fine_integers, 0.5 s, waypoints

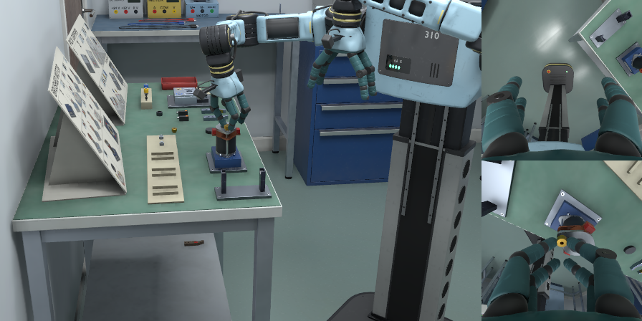R 418 -345 128, -23 6 -97, -23 -97 -1, 12, tips 18 -14 131, 19 14 131, -19 10 130, -19 -10 130. L 408 -52 273, 0 0 -100, 0 -100 0, 112, tips 19 66 131, 19 -66 131, -19 -66 131, -19 66 131. Base. Camera 1591 556 657, -74 -55 -40, -60 80 2
41806,-34458,12753,-30644,3506,3736,1194,1847,-1376,13118,1857,1438,13092,-1857,1036,13003,-1857,-1014,13004,40790,-5171,27276,-31396,1,31,11170,1857,6611,13104,1857,-6613,13101,-1857,-6613,13101,-1857,6614,13101,0,0,0

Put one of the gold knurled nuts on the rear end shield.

43205,-33066,12771,-22852,18783,2813,0,1861,-1123,13038,1857,913,12944,-1857,1020,12999,-1857,-1001,13001,40801,-5149,27274,-31403,0,36,11170,1857,6612,13103,1857,-6614,13101,-1857,-6613,13101,-1857,6616,13100,4,0,2
